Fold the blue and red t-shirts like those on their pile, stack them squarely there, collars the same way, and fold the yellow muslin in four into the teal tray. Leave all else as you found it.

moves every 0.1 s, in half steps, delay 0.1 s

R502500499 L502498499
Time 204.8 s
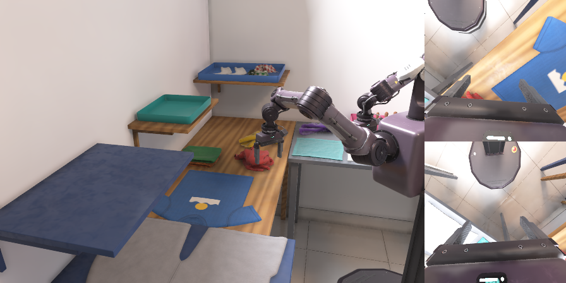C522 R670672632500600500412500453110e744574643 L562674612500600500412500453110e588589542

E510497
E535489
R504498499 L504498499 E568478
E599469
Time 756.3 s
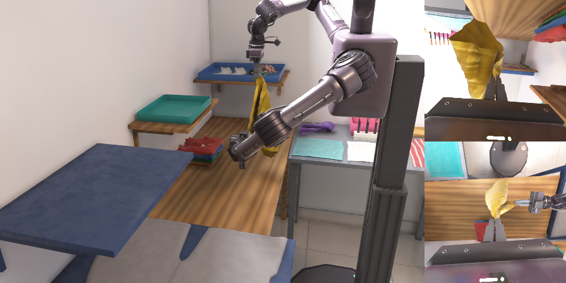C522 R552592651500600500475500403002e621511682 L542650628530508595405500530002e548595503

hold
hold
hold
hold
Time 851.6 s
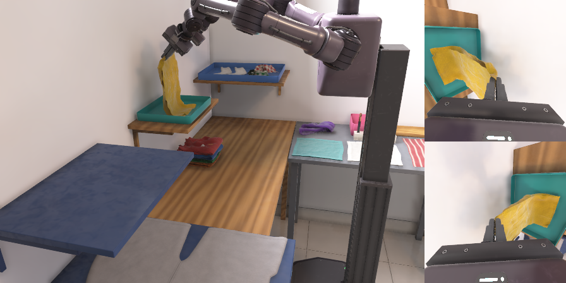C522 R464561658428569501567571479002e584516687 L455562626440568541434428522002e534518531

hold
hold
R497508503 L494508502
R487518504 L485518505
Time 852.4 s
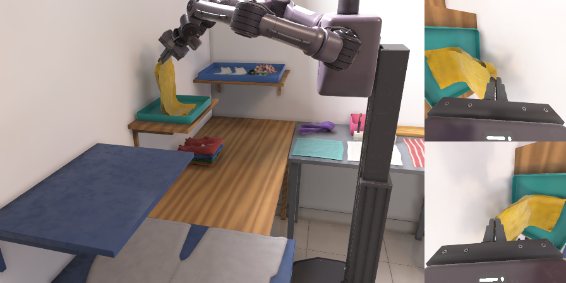C522 R459565660427568501567571479002e582519686 L450567627440568541434428521002e533520534

R489516506 L487516504
R487518506 L487518504
R485520505 L485520505
R485520505 L483520505
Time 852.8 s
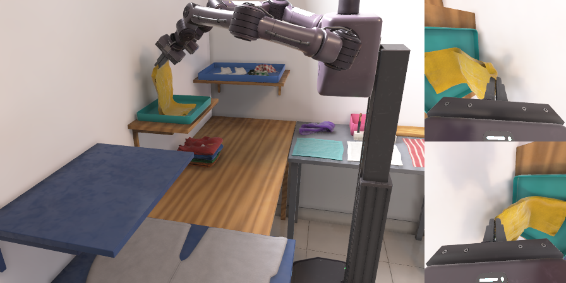C522 R456570661427568501567572479002e579522684 L447571628439568542434428521002e532523537

R485520505 L485520505
R487518504 L485520505
R489518504 L485518505501500502500
R487520504 L487518504
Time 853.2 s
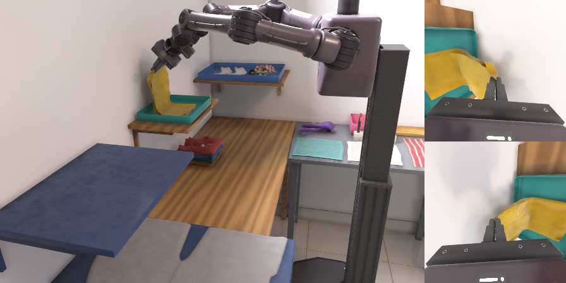C522 R452574662427568501567572479002e576524681 L442576630439568542434428521002e531526540

R487518504 L487518504
R487518504 L484518503
R489518506 L487518504
R490514503 L490514503
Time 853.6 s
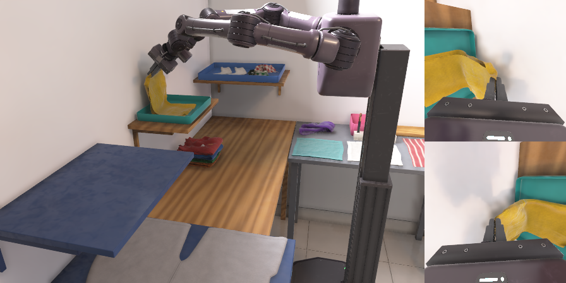C522 R448579663427568501567571479002e574528678 L438581631439567542434428521002e531529544

R494510502 L494510502
R498506501 L497506499
hold
hold
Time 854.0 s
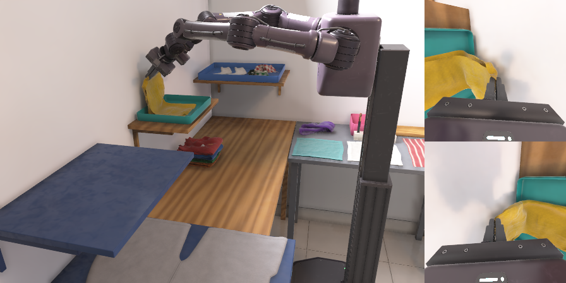C522 R445581664427568501567572479002e572530676 L436583632439567542434428521002e531531547

hold
L504498499
hold
hold
hold
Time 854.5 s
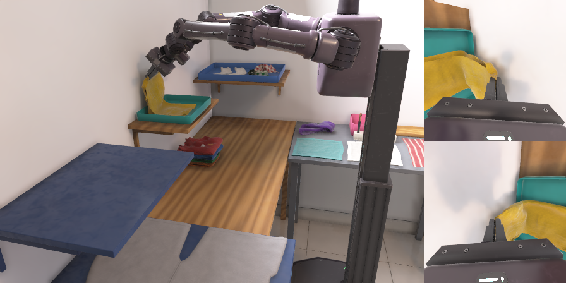C522 R446581664427568501567572479002e572530676 L436583632439567542434428521002e531531548

hold
L506498498
R508498499
L506498498
hold
R506500498
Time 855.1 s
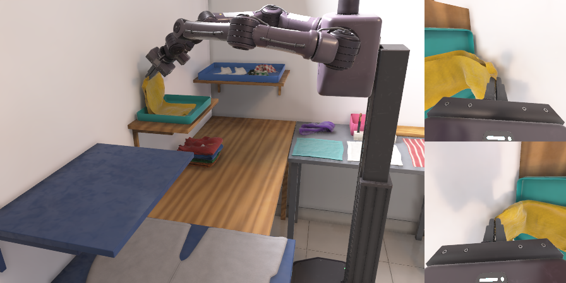C522 R446581664427568501566572479002e572530676 L436583632439567542434428521002e531531547

L505498496
hold
hold
hold
R504502499 L506504498
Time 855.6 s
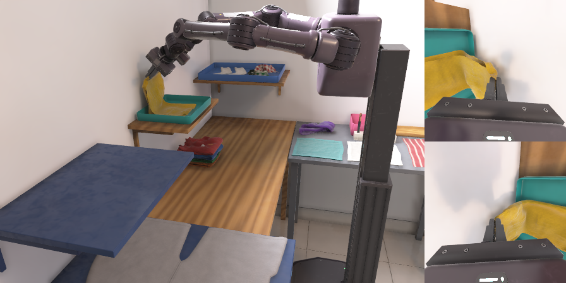C522 R446581664427568501567572479002e572530676 L436583632439567542434428521002e531531547

R504508499 L503510497499500498500
R504514499501502502500 L503516497
R506518498 L505516496e500508515
R511518496 L511516494e500504506
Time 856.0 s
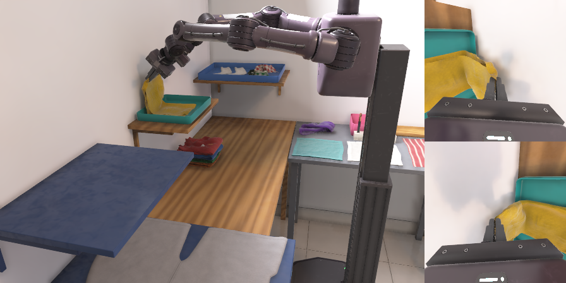C522 R446584664426568502566572479002e572531676 L436586632440568542434428521002e531532548

R519514494 L518512492
R529510491 L528512489
R534510489e509496514 L534510487
R538510488 L536508487
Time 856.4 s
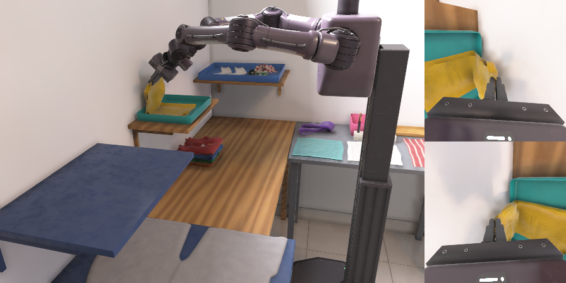C522 R449587663426568502566572478002e574532680 L440589630439568542434428521002e530532544

R538510488 L536508487
R534512489 L532512490
R530514490 L529514491499500498500
R529516491499500498500 L529516491
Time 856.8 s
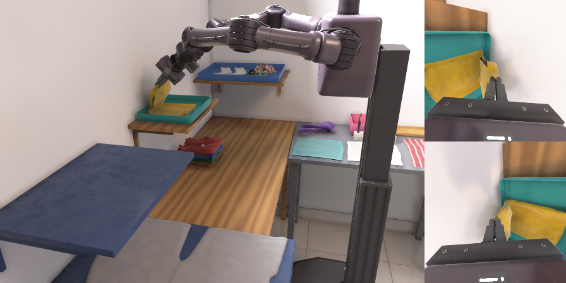C522 R457590660426568502566572479002e578530686 L446591628440568542434428521002e530532537

R529514491 L529516491
R528514489499500498500 L528516489499500498500
R529516491 L526514490
R528518489 L527514492
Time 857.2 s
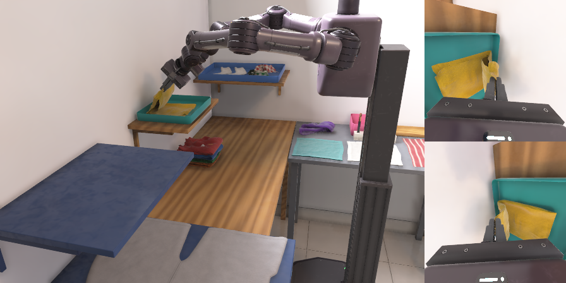C522 R462594658427568502566571478002e580531689 L452595626440569541433429522002e530533532

R527518492499500498500 L527516492
R527518492 L525518492499500498500
R525520492 L522520491
R525522492 L525520492499500498500
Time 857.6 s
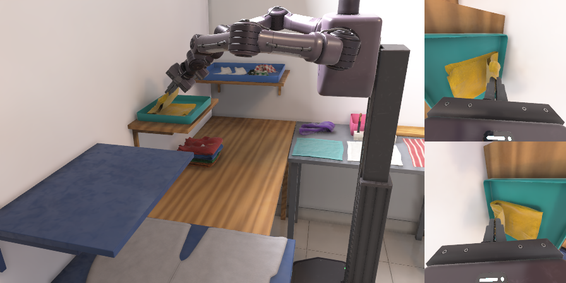C522 R467598656428569502567571478002e582532692 L457599624441569541432430522002e530534529

R522520491499500498500 L522520491e499504498
R522520491 L522520491
R523522493 L523520493499500498500
R523524493499500498500 L521522493
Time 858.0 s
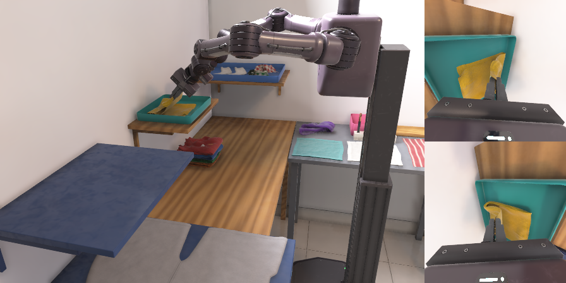C522 R472603655428570502568570478002e583534694 L461604622441570541432430522002e530535526

R521524493e497508499 L519520494
R519524494e495508497 L519522494499500498500
R517524495499500498500e497510499 L517524493
R515524495e495512497 L515522493499500498500
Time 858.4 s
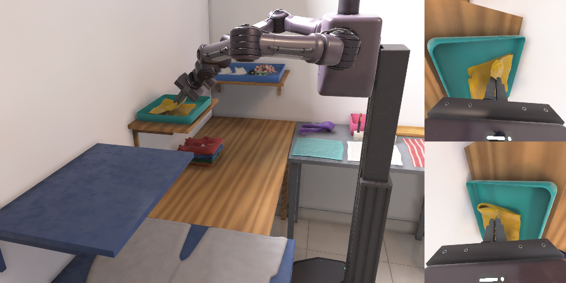C522 R476609653429570501568569478002e584536695 L465609621442571541431431522002e530537525

R513520496499500498500 L515518495
R511516496 L511514496
R508510499 L508510498
hold
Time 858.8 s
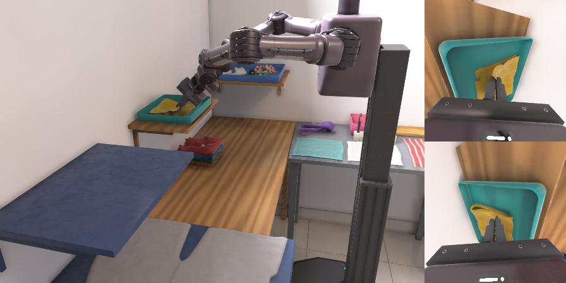C522 R478613653430571501569569477002e584537695 L467613620443571540431432522002e530538524

R504500499
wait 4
R502498499
R500496500 L500498500
hold
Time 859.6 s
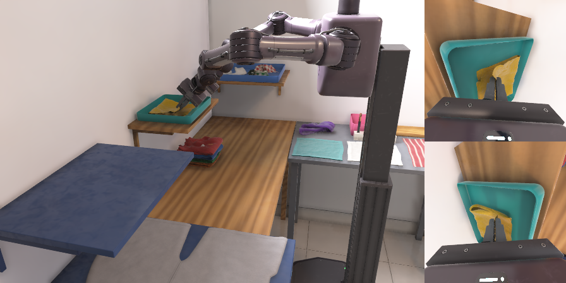C522 R478614653430571501569569477002e584538695 L467614620443571540431432522002e530539524

hold
hold
R504500499 L506500498499500498500
R506502498
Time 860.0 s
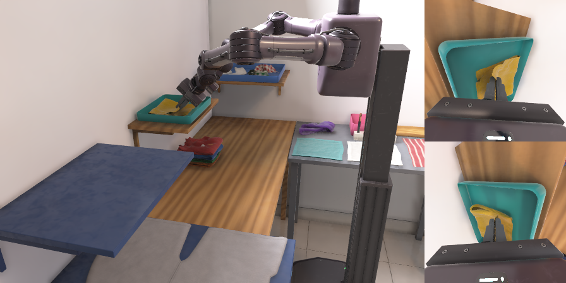C522 R478613653430571501569569477002e584538695 L467614621443571540430432522002e530539524

R508504498499500498500 L508502498
R508504498 L510506497499500498500
R508506498499498498500 L509508495
R510508497499498498500 L509508495499500498500
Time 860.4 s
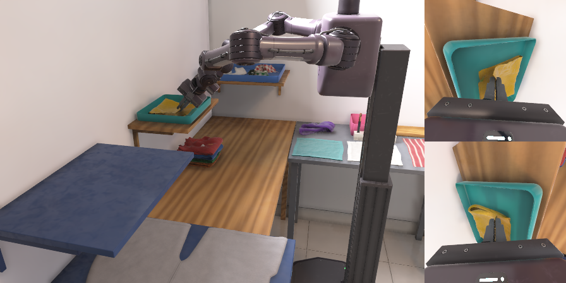C522 R479615652431572500570568478002e584538696 L468615620444572540429433523002e530539524

R510510497499500498500 L510508497
R508510498 L510508497
R508508498 L508508498
R508508498 L506506498
